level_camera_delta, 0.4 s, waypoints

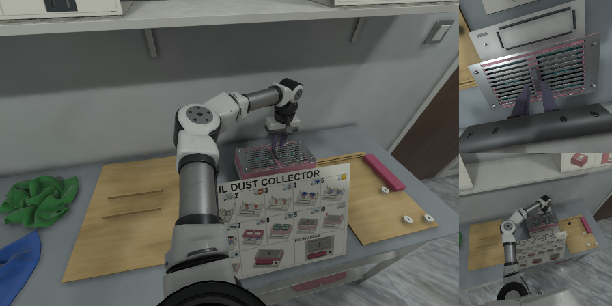R 188 527 592, 0 100 -1, -98 0 -21, 22. Base. Camera 673, 0 69 72, 100 0 0

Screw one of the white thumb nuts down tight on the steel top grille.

R501501500500500500500 B500467500
